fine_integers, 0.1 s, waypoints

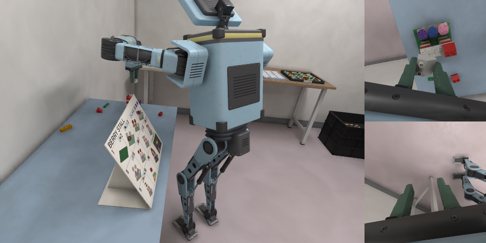R 426 -314 183, 1 0 -100, -99 -11 -1, 44. L 486 265 196, 0 0 -100, -44 90 0, 31. Base. Camera -782 910 681, 67 -57 -47, -61 -79 9
42583,-31378,18336,-23411,20868,-122,4366,48642,26470,19574,-7027,30583,4,3064,0,0,0

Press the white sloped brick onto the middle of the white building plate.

42644,-31313,18356,-23410,20869,-122,4366,48518,26784,18725,-10500,29572,12,24,-29,32,5
